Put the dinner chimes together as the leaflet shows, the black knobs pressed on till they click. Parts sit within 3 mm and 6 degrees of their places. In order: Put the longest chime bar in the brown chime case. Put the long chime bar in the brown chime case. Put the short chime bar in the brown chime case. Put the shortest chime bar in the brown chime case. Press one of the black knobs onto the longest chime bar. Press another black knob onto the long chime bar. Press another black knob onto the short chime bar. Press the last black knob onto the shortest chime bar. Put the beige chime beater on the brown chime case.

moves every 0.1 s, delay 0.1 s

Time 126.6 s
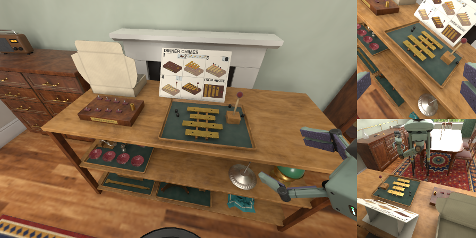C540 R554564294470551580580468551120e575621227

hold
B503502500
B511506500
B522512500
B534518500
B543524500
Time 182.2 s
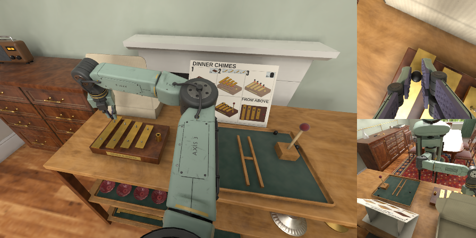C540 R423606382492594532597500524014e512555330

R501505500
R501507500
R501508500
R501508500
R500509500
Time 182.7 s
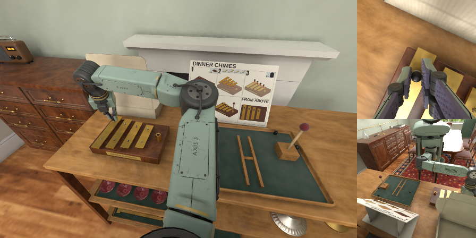C540 R423609382492594532597500524014e513556330

R500510500
R500511500
R500511500
R500513500
R500509500
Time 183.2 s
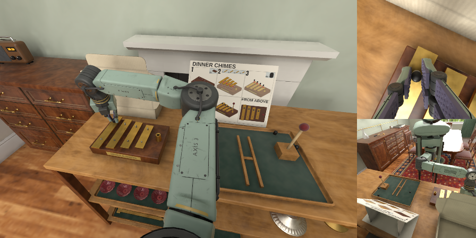C540 R423612382492594533597500524014e513557331

R500504500
R500501500
R500498500
R500497500
hold
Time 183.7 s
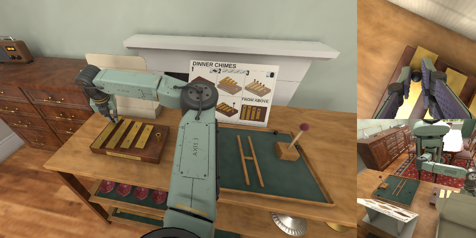C540 R423612382492594532597500524014e513557330

hold
R500500500
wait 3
R500500500500500500513
hold
R500500500
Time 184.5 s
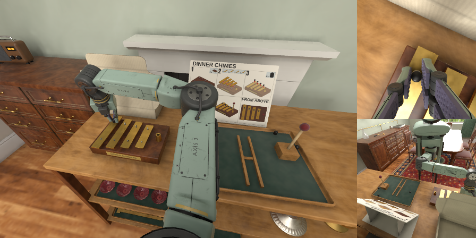C540 R423612382492594532597500524016e513557330

hold
R500496500
R500485500
R506475499
R519470495
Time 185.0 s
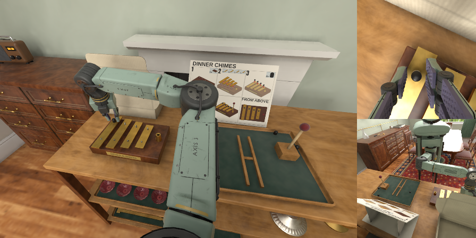C540 R423609382492594532597500524027e513556330

R533473492500502500503
R545484489499507500500
R550496488499510499500
R553502488499510499500
R554504487499510500500
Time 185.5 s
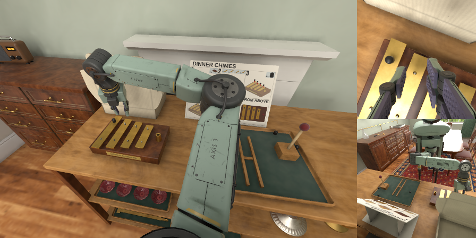C540 R441599377494594533599500516030e528550324

R553505487499509500500
R554506487499509500500
R554506487499508500500
R554506487499508499500e539505471
R553506487499508499500e536506470
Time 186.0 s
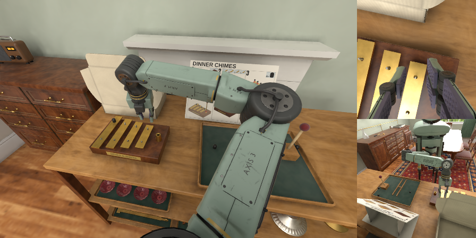C540 R469601370499594533600501500030e550549311

R552507487499508500500e534507468
R553506487499508500500e532506466
R553505487499508499500e530507465
R553505487499509499500e528506463
R552506487499509500500
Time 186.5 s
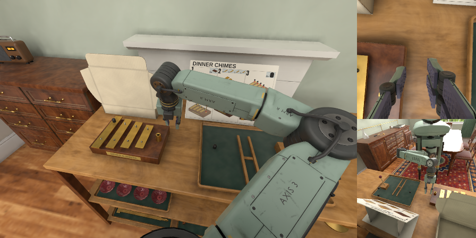C540 R496604363504595532599500486030e568553293

R554506487499508500500
R553506487499509500500
R551507488499512499500
R548510488499512499500
R544515489
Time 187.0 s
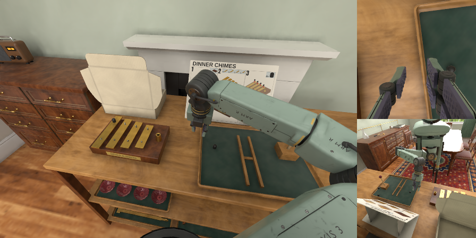C540 R524607356509595530595500469030e580557272

R537519491500502500500
R524521494500501500500
R512518497
R504511499
hold
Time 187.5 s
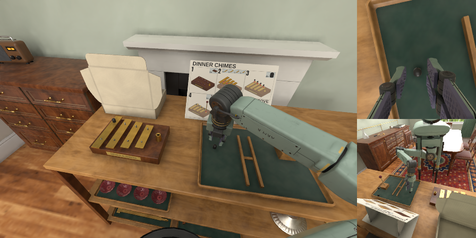C540 R540616352511595529593500463030e584563260

hold
R499509500
R499518500
R499521499
R500516499
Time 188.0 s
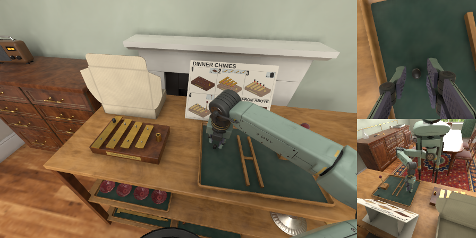C540 R540621352511595529593500463030e585565260

R500509500
hold
hold
R500499500500500500476
hold
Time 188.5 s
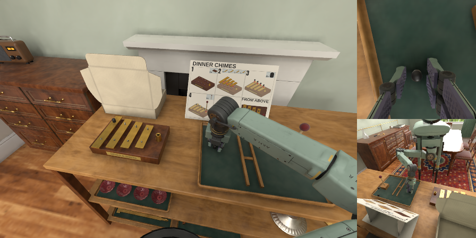C540 R540625352511595529593500463030e585567261

hold
hold
hold
hold
hold
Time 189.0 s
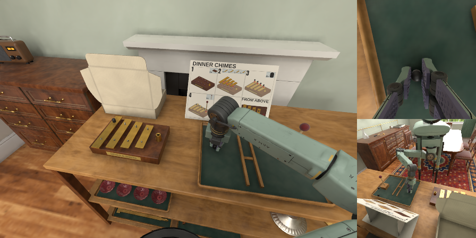C540 R540625352511595529593500463015e585567261

hold
R500489500
R497476501
R486467503
R471465507
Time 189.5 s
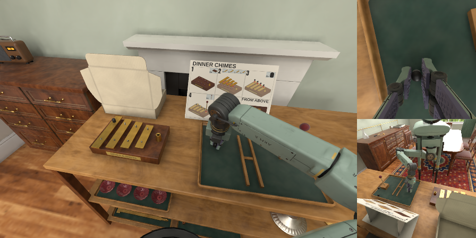C540 R539620352511595529593500463015e584565261

R457472511500495499500
R448481513500490500500
R444488513500488500500
R444492513500489500500
R444493513500491500500
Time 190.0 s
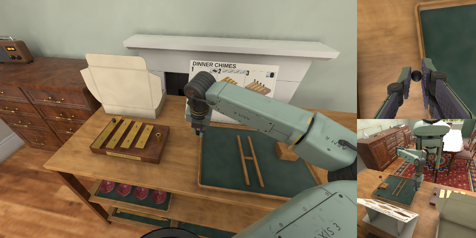C540 R517607358509595530596499474015e577556277

R442494514500491501500
R443493514500491501500e470497542
R444494514500491501500
R443493513501491500500
R443493513501491500500
